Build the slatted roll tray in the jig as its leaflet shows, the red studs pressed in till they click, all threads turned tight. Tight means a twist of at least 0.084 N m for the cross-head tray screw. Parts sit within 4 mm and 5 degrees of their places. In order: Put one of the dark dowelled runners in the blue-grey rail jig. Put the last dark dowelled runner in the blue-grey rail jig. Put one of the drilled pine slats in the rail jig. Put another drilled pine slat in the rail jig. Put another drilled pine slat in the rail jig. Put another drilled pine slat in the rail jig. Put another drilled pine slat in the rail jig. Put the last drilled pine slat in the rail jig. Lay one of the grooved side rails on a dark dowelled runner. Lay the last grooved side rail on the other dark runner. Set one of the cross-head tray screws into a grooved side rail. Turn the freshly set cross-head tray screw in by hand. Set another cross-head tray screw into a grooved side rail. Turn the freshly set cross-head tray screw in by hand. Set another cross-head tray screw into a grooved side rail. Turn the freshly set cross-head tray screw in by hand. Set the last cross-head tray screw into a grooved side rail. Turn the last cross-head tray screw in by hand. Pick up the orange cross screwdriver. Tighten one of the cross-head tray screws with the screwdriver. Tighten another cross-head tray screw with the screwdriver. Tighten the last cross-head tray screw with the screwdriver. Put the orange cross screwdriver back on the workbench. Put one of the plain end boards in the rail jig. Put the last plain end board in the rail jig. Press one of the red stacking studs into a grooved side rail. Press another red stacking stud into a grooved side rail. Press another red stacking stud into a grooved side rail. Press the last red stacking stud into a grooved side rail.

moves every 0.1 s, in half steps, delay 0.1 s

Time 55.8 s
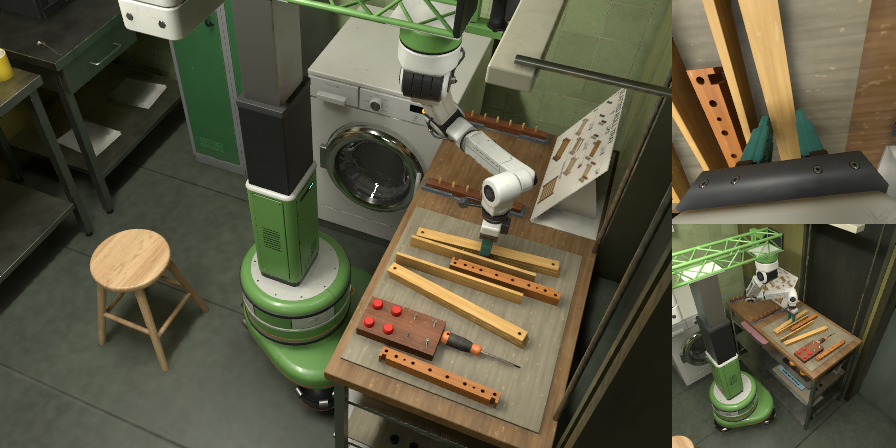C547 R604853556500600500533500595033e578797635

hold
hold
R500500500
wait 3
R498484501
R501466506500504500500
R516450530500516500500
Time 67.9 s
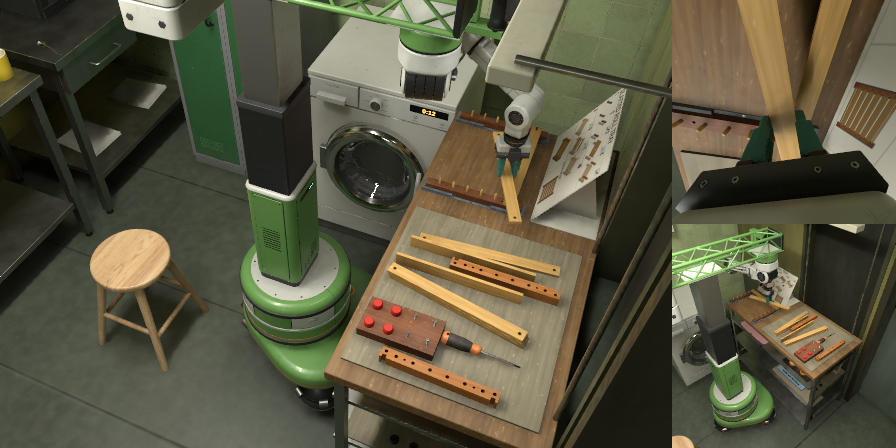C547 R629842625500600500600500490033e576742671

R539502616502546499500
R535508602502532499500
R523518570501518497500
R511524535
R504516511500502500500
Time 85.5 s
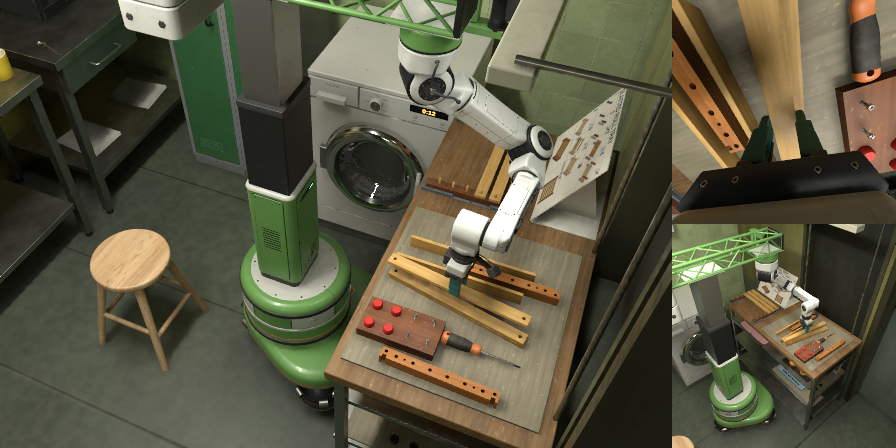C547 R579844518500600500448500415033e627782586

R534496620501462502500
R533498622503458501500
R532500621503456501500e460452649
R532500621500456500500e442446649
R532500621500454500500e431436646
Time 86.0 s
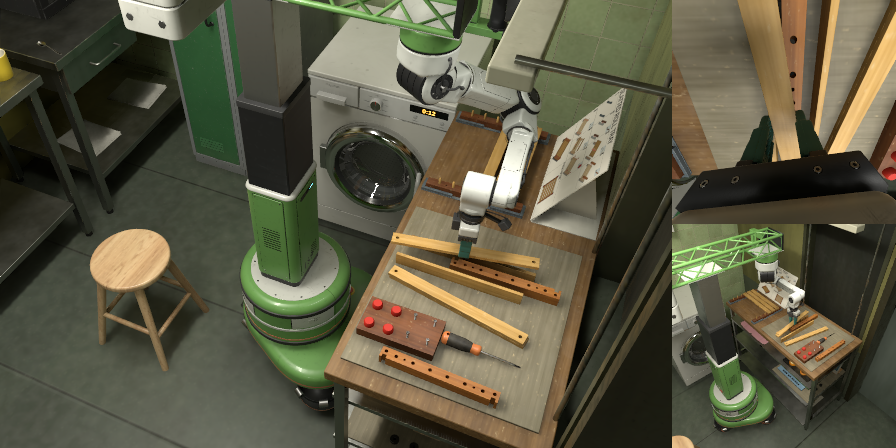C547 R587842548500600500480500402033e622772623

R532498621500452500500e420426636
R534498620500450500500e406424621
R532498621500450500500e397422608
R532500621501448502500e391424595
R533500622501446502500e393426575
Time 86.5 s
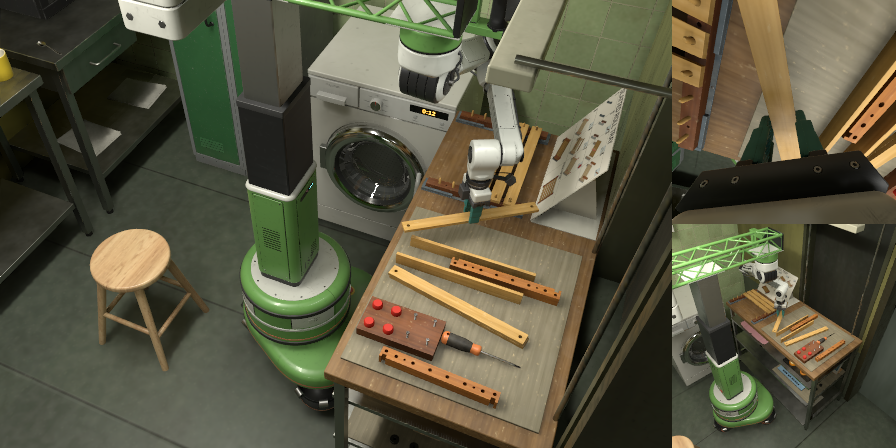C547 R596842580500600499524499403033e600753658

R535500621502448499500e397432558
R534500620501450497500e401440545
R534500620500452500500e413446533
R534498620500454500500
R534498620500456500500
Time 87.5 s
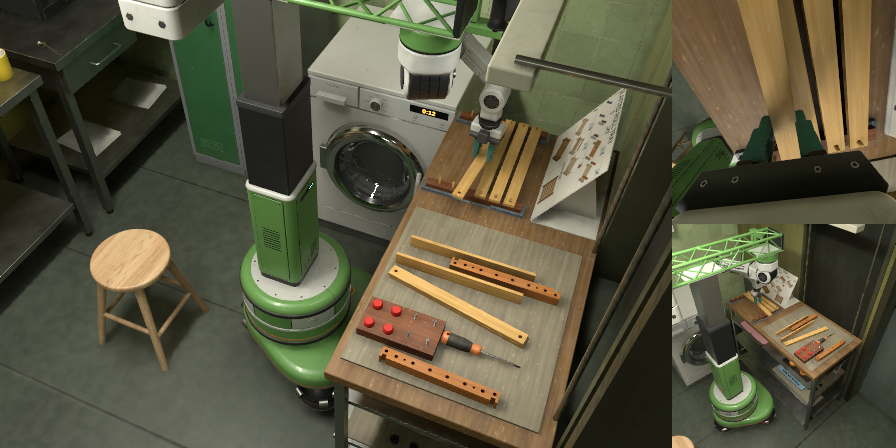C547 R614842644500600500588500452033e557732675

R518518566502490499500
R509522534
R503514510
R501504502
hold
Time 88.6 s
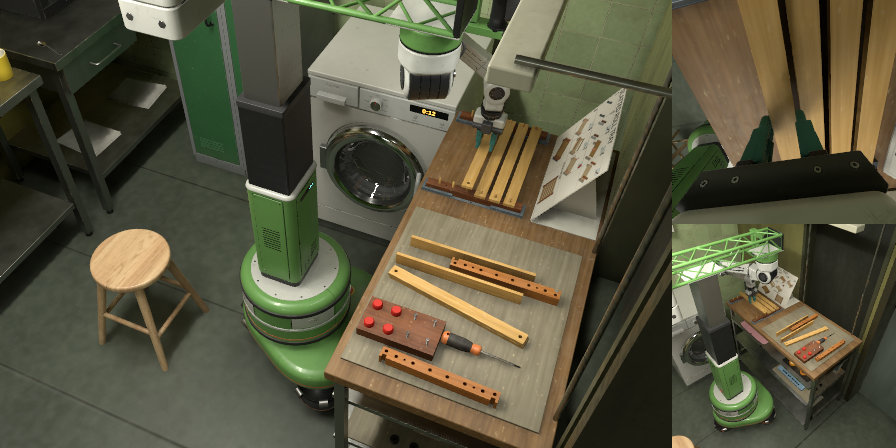C547 R618848659500600500591500459033e556737675

R497520499e495526496
R498520501e490532494
R498518501e490530494
R498512501e495520496
hold
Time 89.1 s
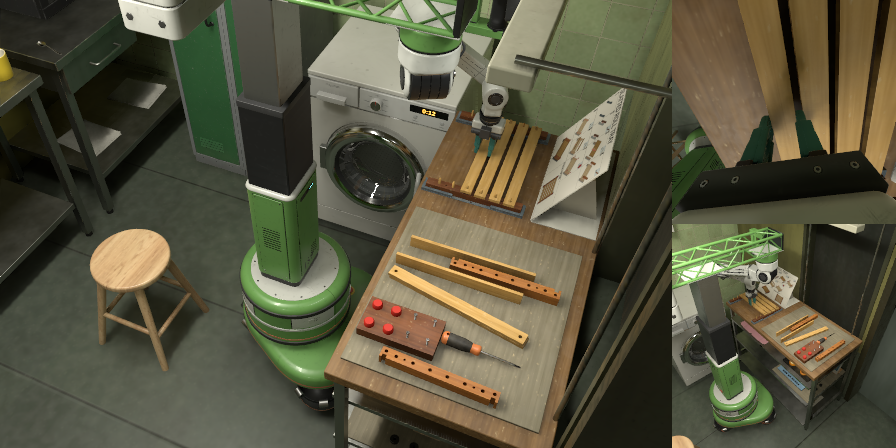C547 R618853659500600500591500460033e554743674

hold
R500500500500500500510
R500500500500500500505
hold
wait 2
R500500500
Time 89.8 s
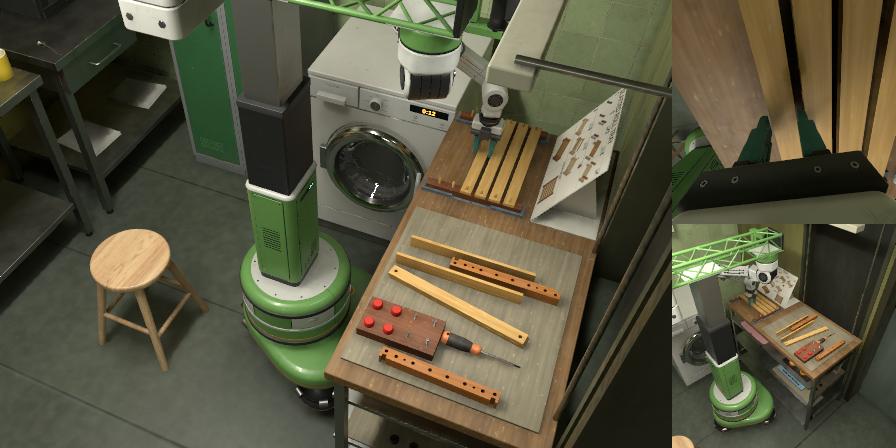C547 R618854659500600500591500460038e554744673

hold
R500498500
R500494500500500500506
R500482500
R497468495
R491454468500506500500
R483450436500514500500
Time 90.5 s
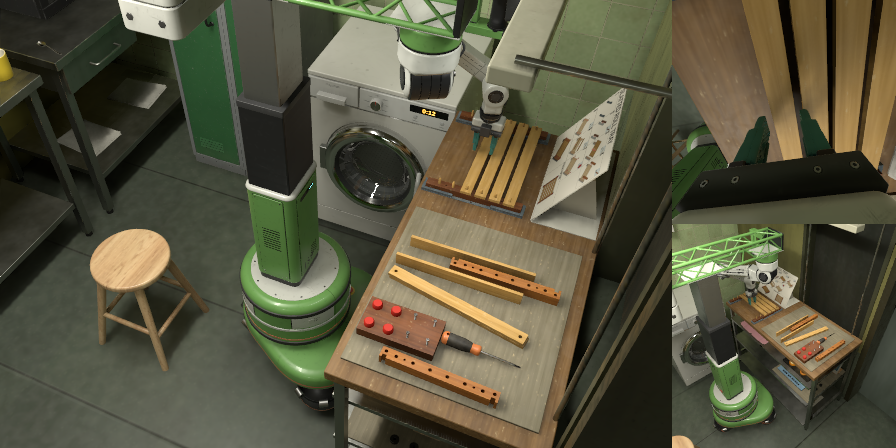C547 R617849658500600500591500459044e553742674

R473464404500522500500
R469484386500528500500
R466496376500536500500
R466498376498540501500
R468498375498544501500
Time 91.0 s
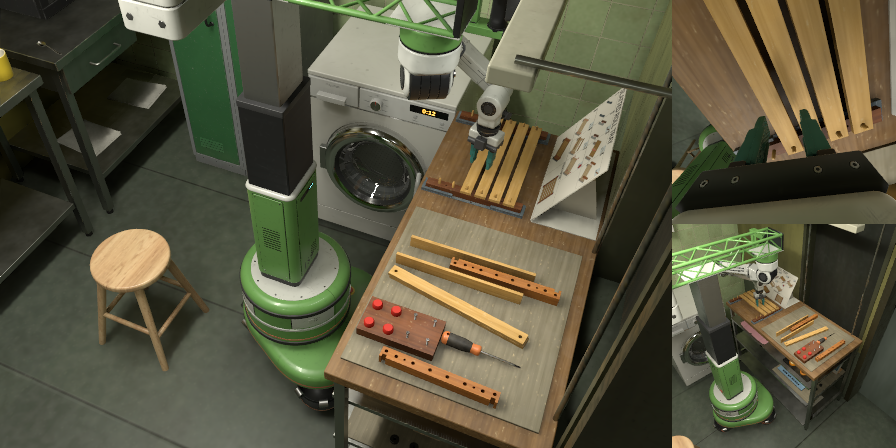C547 R610843631501600500578499437044e555737675

R468500375501546502500
R468500375501548502500
R466500376500548500500
R466500376500550500500e597562459
R466500376500552500500e604570443
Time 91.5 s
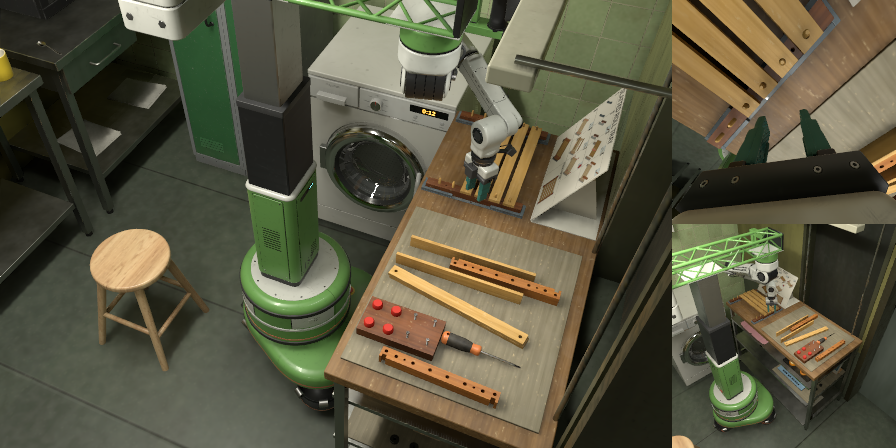C547 R601843598501600500545500411044e575746670

R466498376500554500500e610572428
R466498376500554500500e614574409
R468500375500552500500e608578392
R466500376500550500500e594578377
R466498376500548500500e581574366
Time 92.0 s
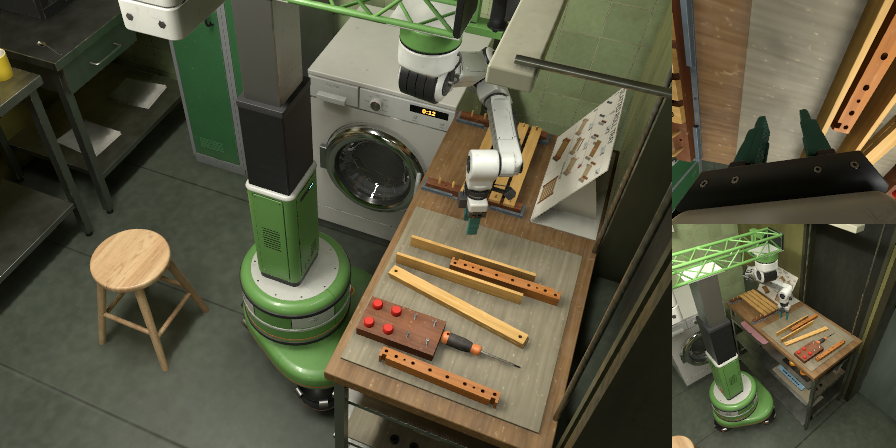C547 R592843565501600500498500400044e604766649

R466500376500546500500e566568356
R466500376500544500500e552562353
R466500376498542501500e537552350
R466500376498538501500e522544352
R468506379500534500500e507538359
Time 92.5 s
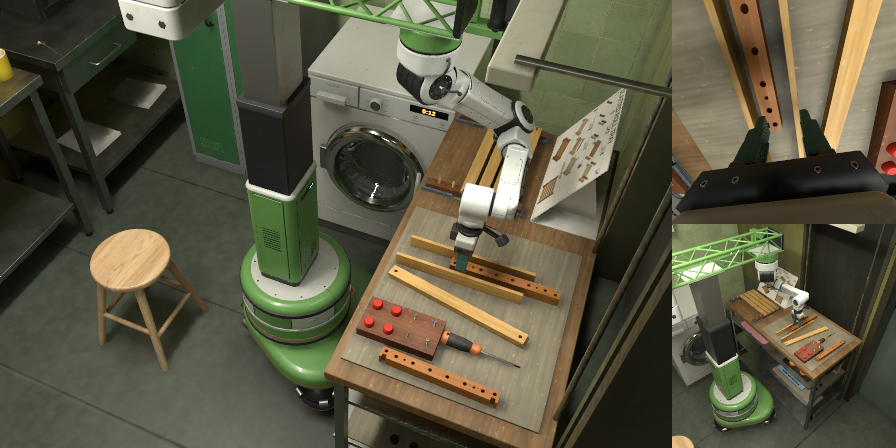C547 R584843533500600500458500409044e620783611

R472522394500526500500
R477538414499518498500
R488542449497510499500
R498538480
R503522498
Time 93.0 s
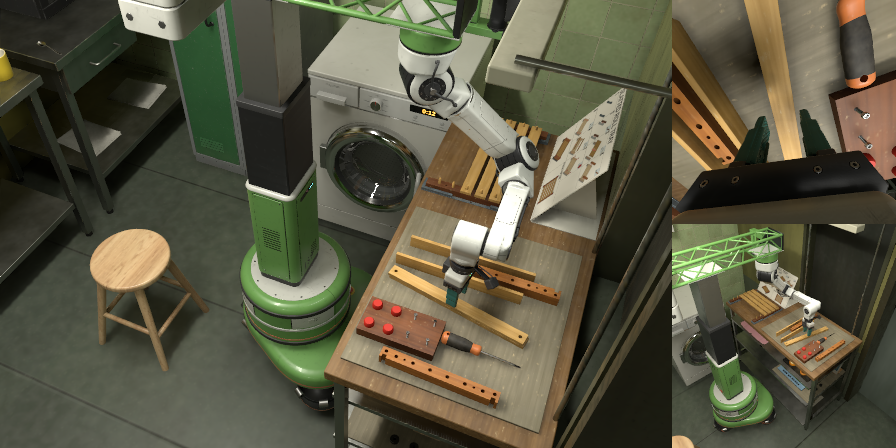C547 R577850511500600501442501418044e619791583

R502508499
hold
hold
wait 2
R501506502
R500510500
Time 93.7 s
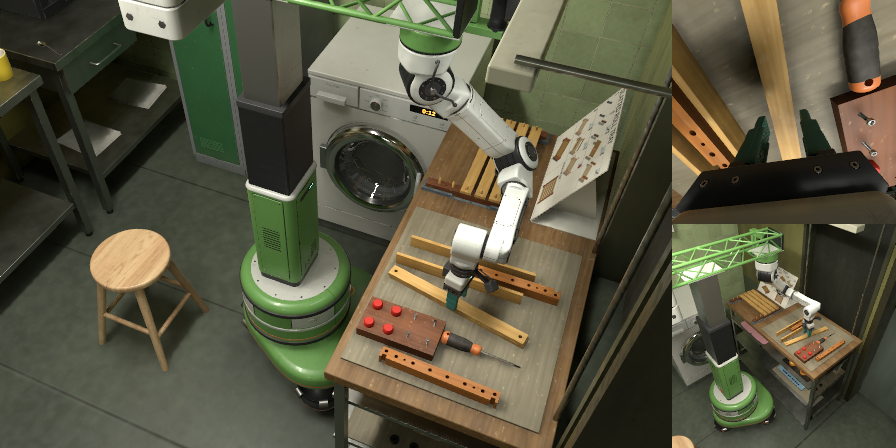C547 R578852511500600500442500418044e618791583

R500510500
hold
R500506500
R500508500
R500506500500500500460
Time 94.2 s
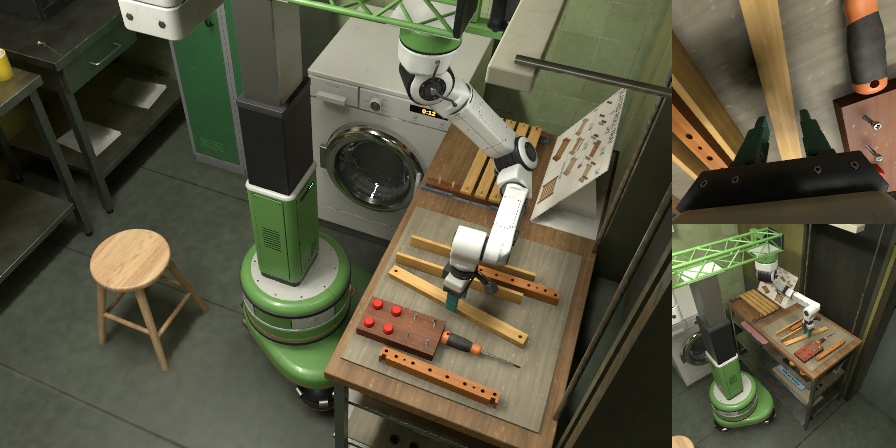C547 R578854511500600500442500418044e618791584

R500502500500500500460
R500500500500500500460
hold
R500500500500500500460
hold
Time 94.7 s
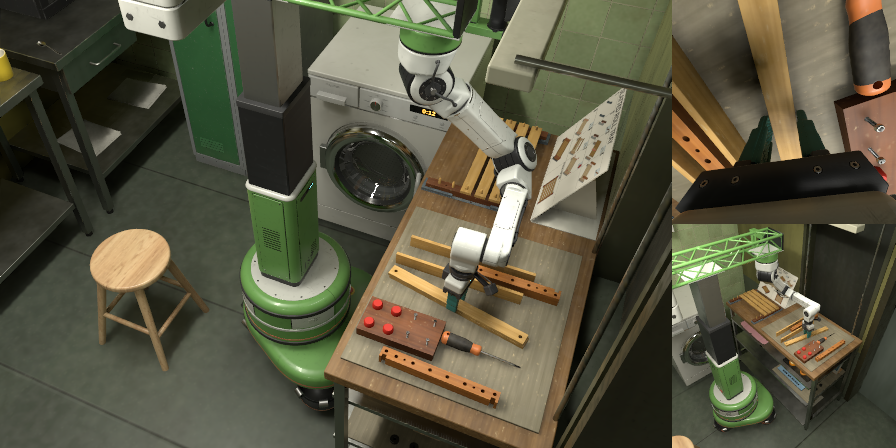C547 R578855511500600500442500418034e618792584

hold
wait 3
R500484500
R500466504
R505444527500492500500e509490523
R510434557500482500500e508486553
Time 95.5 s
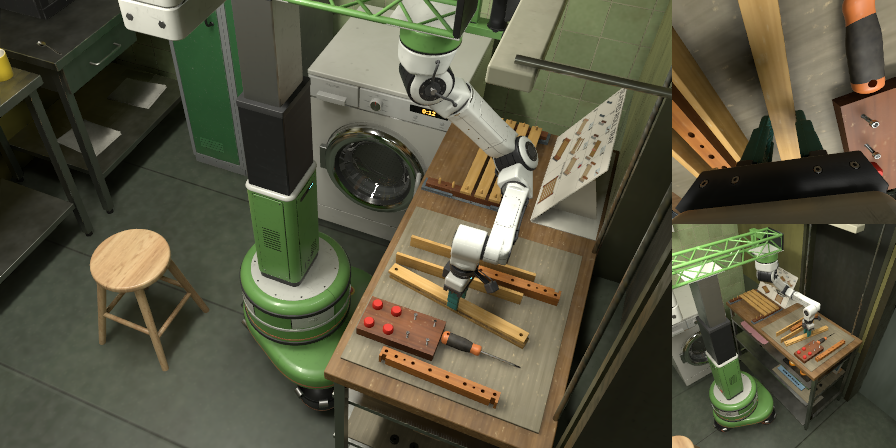C547 R578852511500600500442500418033e619791584

R518448589500474500500e506480592
R522474612502466499500e498474622
R522492624503462501500e483468640
R522498627501458502500e472456649
R523500626501456502500e460446652
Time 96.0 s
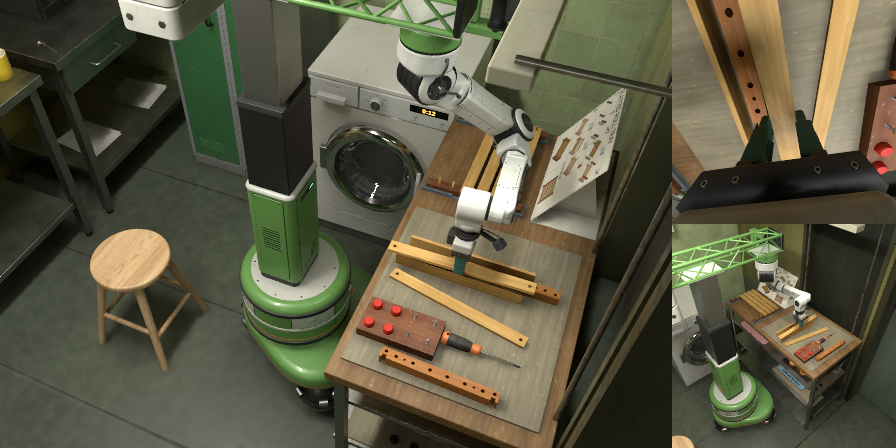C547 R583842535501600500465500406033e619785610

R524500627501456502500e444438649
R524500627500454500500e427428643
R523500626500452500500e416418636
R523500626501450502500e403412623
R523500626501450502500e389412607
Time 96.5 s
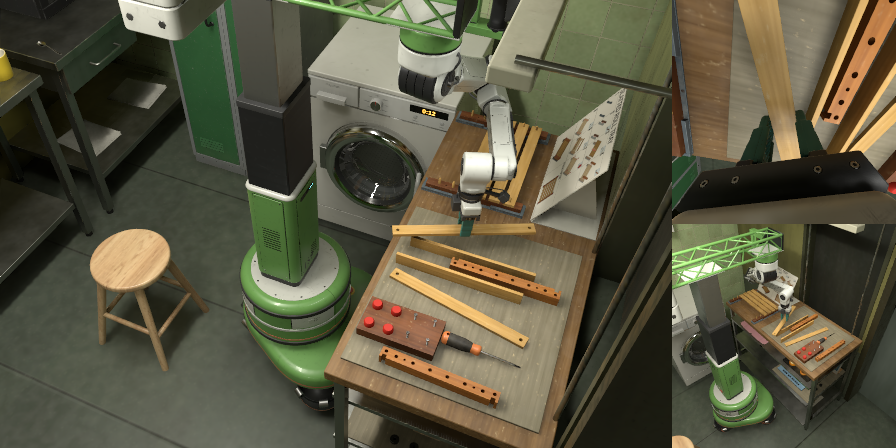C547 R589842568500600499506499400033e603767649

R523498626502448499500e384414590
R523498626502448499500e382416572
R525500625500448500500e388420555
R526500626500450500500e398424540
R525500625500452500500e407434527
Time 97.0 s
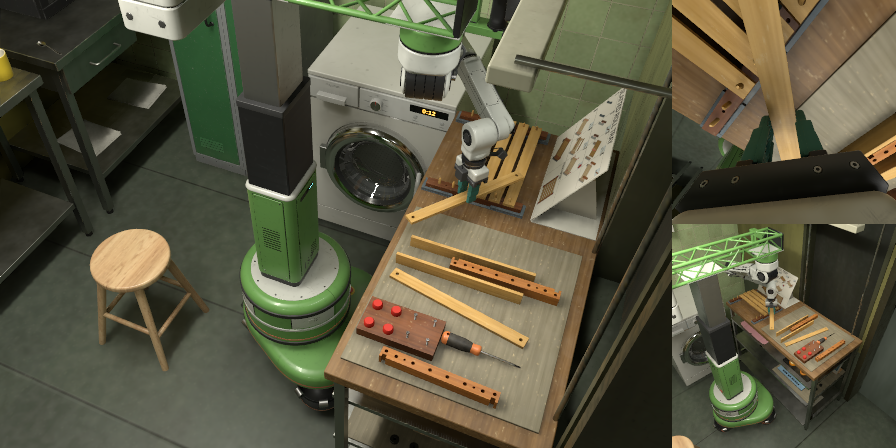C547 R595842601500600500551500414033e573745671

R525498625500454500500
R523498626502456499500
R524500627501458497500e437470503
R524500627501464497500e429498498
R524500623500470500500e440512496
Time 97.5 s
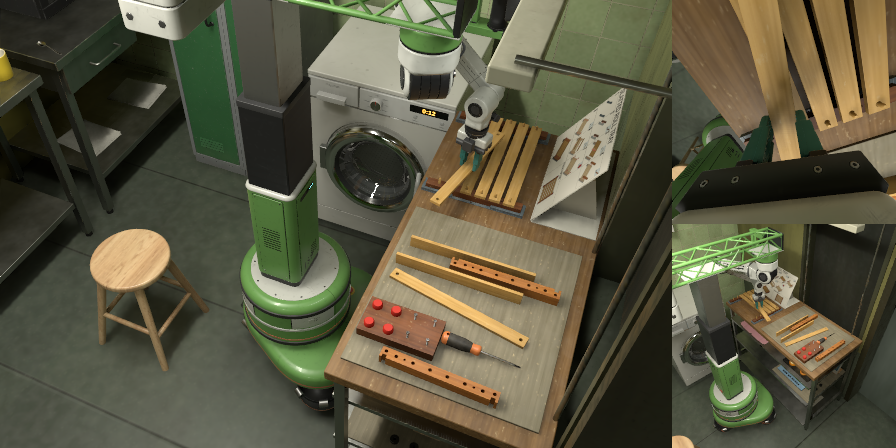C547 R602842634500600500582500442033e553731675

R522504615500478500500e467510496
R520512604500484500500
R514518571502490499500
R507522535
R503514512
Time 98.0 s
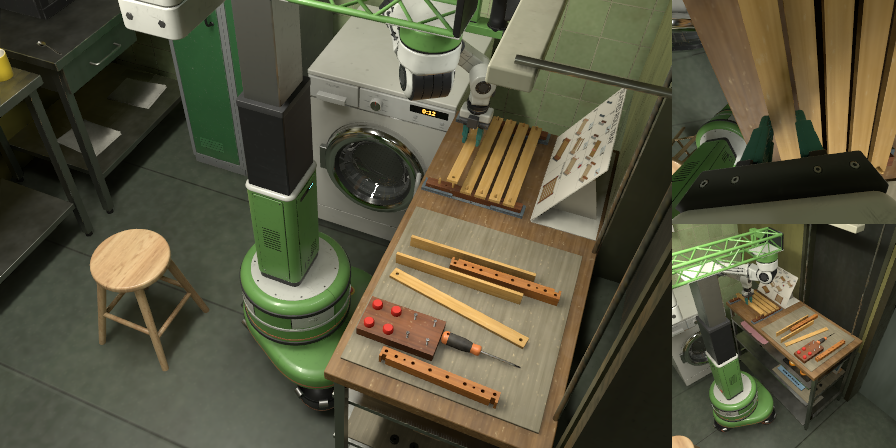C547 R607844662500600499591500459033e544734675

hold
R500500500
hold
hold
R501502497
R502508499500498500500
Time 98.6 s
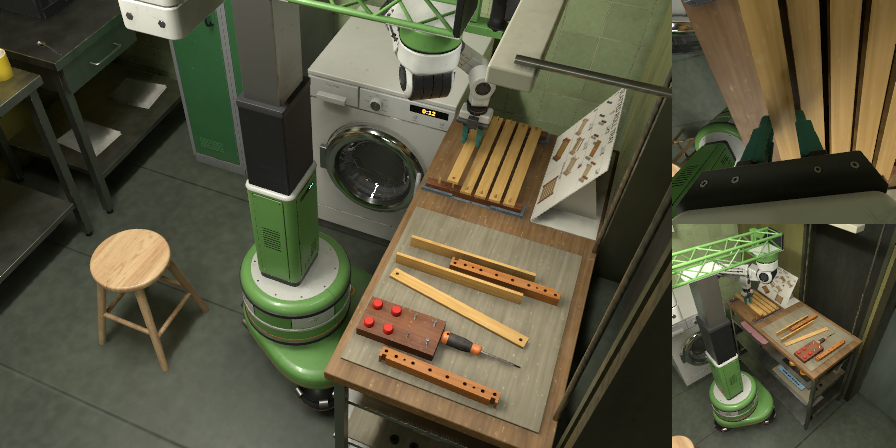C547 R608846664500600500591500459033e544735674

R502514499
R500516500e493522497
R499518498e490532494
R498520501e487532494
R498520501
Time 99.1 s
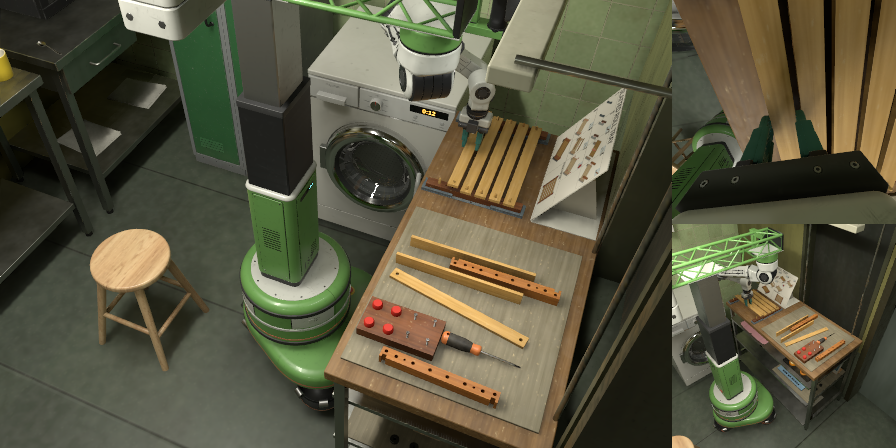C547 R608850664500600500592500460033e544740674

R498518501
R499512498
hold
hold
R498502501500500500510
R498502501500500500505
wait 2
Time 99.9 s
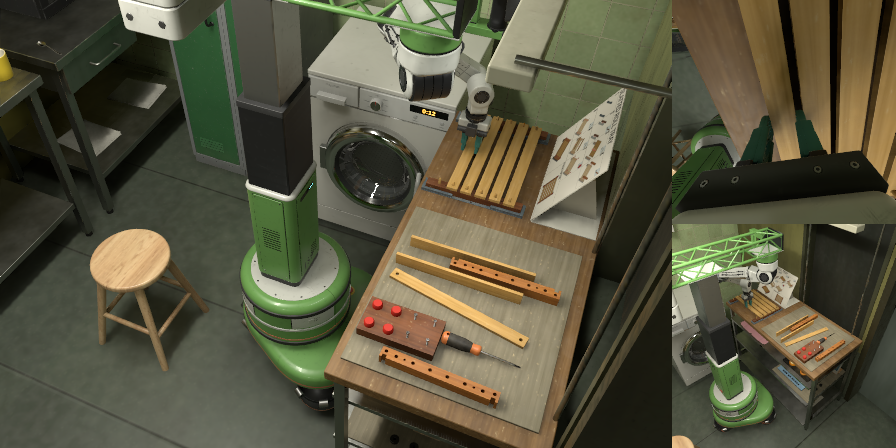C547 R608854664500600500592500460033e543744673

hold
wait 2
R500498500
R500488500500500500506
R500472500
R495458480500504500500
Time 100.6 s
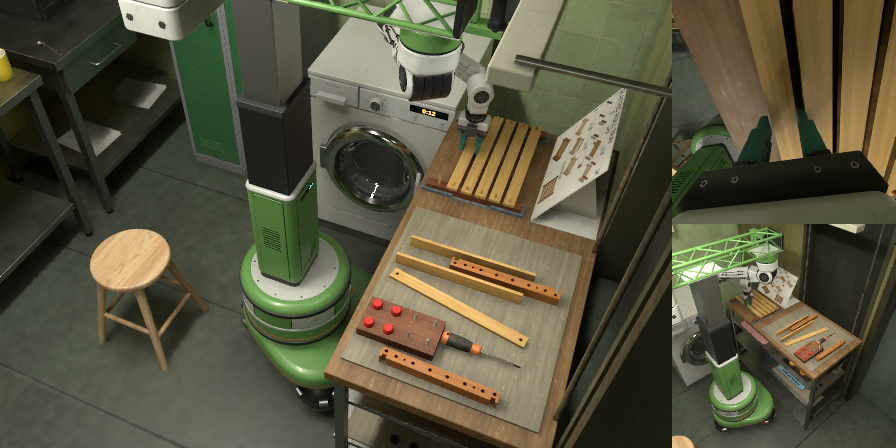C547 R608853664500600500592500460038e543743673

R489448446500510500500
R483454412500518500500
R479474387498526501500
R477492374498532501500
R476498370500538500500
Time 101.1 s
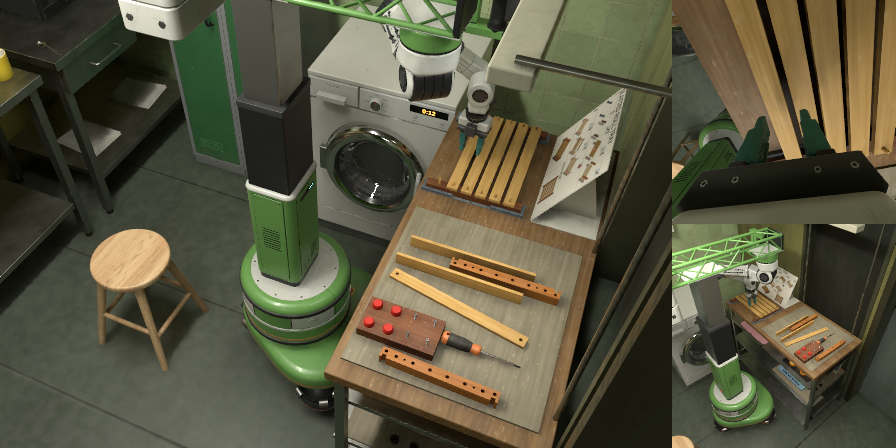C547 R604843647500600500586500449044e542736674

R475500368500542500500
R475500368500546500500
R475500371498548501500e574548488
R476498370498548501500e587558481
R476500370501550502500e603572469
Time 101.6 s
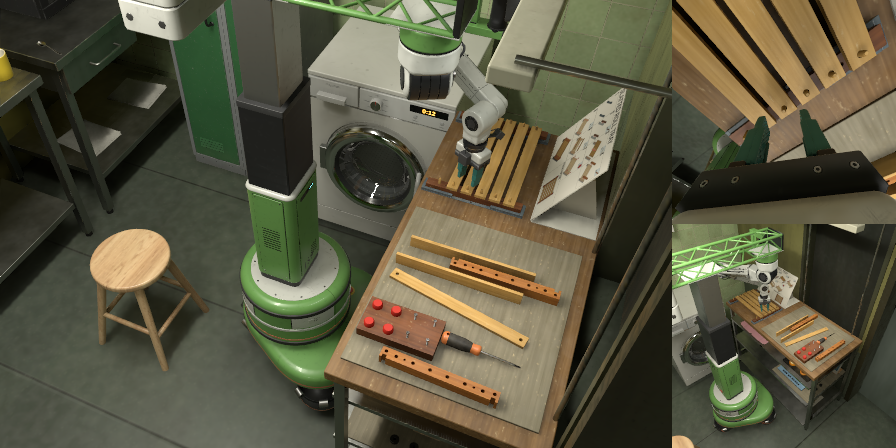C547 R598843613501600500560499420044e557744673

R476500370500552500500e614578453
R475500371500554500500e619582439
R475498371500554500500e622586419
R475498368500552500500e618590397
R475500368500550500500e607590378
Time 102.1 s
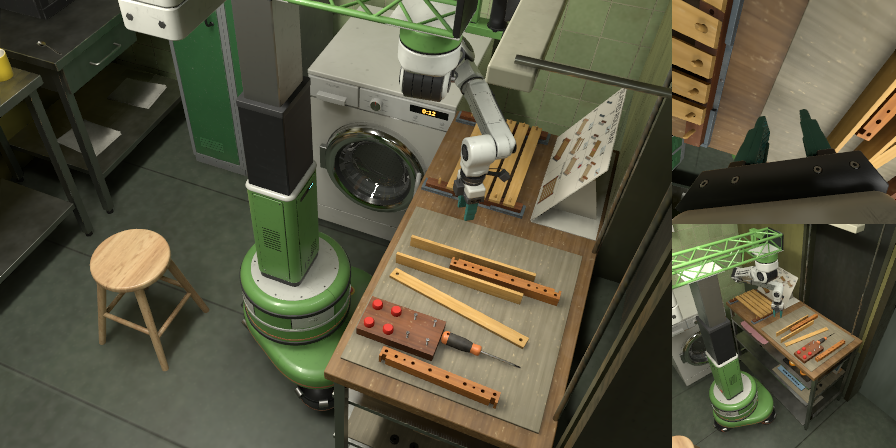C547 R592843579500600500516500401044e587765659

R475500371500548500500e591586367
R475500371500548500500e574580358
R475500371500546500500e558570351
R476498370500544500500e542560347
R476502370500540500500e525550350
